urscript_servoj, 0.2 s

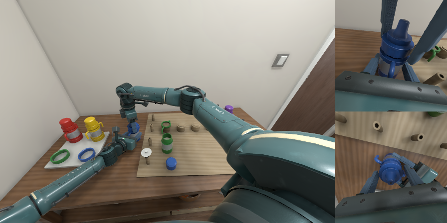R joints 86 22 -88 59 -93 88 135, 595 -159 922, 0 1 -100, -99 13 0, 69. L joints 60 6 -90 66 -9 -15 -104, 596 -159 866, 63 -72 -30, -76 -66 -1, 57. Torso joints 387. Base. Head -35 34. Camera 102 -51 1333, 68 -47 -56, -57 -82 0
servoj([1.4946, 0.3838, -1.5323, 1.0351, -1.6316, 1.5400, 2.3494]) # right
rq_move(96) # right
servoj([1.0550, 0.1037, -1.5624, 1.1579, -0.1594, -0.2555, -1.8139]) # left
rq_move(123) # left
set_torso([0.387])
set_base([0.000, 0.000, 0.0000])
set_head([-0.6069, 0.5917])

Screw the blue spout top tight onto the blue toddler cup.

servoj([1.4974, 0.3832, -1.5379, 1.0355, -1.6297, 1.5385, 1.8953]) # right
rq_move(145) # left
set_base([0.000, 0.000, -0.0001])
set_head([-0.6057, 0.5920])
